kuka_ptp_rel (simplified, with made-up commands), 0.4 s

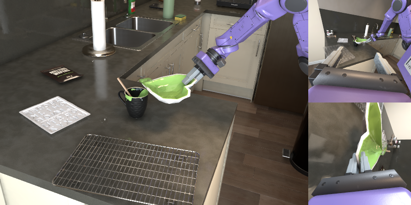R joints 144 -8 -56 132 127 -70 -12, 430 -484 147, 72 -2 -69, 69 -9 72, 12. L joints 149 91 39 139 -6 -32 115, 393 105 310, 26 -96 -7, -96 -26 -6, 94. Torso joints 782. Camera 985 447 645, -36 -80 -48, -92 39 4

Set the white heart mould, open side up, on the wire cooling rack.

R: PTP_REL {A1 0.63, A2 -3.36, A3 2.55, A4 2.78, A5 2.25, A6 -1.20, A7 -1.24}
R: GRIP(9.9)
L: PTP_REL {A1 0.07, A2 -0.07, A3 0.07, A4 -0.06, A5 0.07, A6 -0.03, A7 0.10}
